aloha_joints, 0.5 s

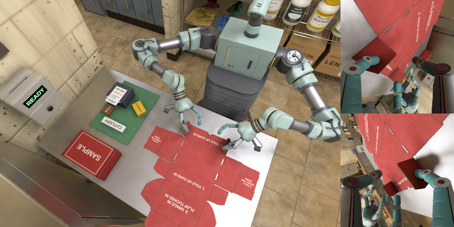R joints 93 54 -94 128 -129 51 63, 503 -100 85, 49 58 -65, -82 5 -57, 79, tips 0 -46 146, 43 27 148, -40 23 146. L joints 74 49 -67 127 -134 71 60, 508 85 95, 49 -58 -65, 86 19 47, 80, tips 0 46 147, 43 -28 147, -40 -23 147. Torso joints 293. Base. Camera 892 56 985, -40 -27 -88, -46 88 -7
[1.295, 0.856, -1.164, 2.216, -2.333, 1.240, 1.056, 0.56, 0.000, 0.046, 0.147, 0.043, -0.028, 0.147, -0.040, -0.023, 0.147, 1.627, 0.948, -1.635, 2.234, -2.251, 0.895, 1.105, 0.56, 0.000, -0.046, 0.146, 0.043, 0.027, 0.148, -0.040, 0.023, 0.146, 0.293, 0.000, 0.000, 0.000]

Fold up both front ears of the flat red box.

[1.159, 0.744, -1.109, 2.168, -2.486, 1.285, 1.442, 0.57, 0.000, 0.046, 0.147, 0.044, -0.028, 0.147, -0.040, -0.023, 0.147, 1.633, 0.946, -1.617, 2.230, -2.231, 0.906, 1.157, 0.56, 0.000, -0.046, 0.146, 0.044, 0.027, 0.147, -0.040, 0.023, 0.146, 0.291, 0.000, 0.000, 0.000]
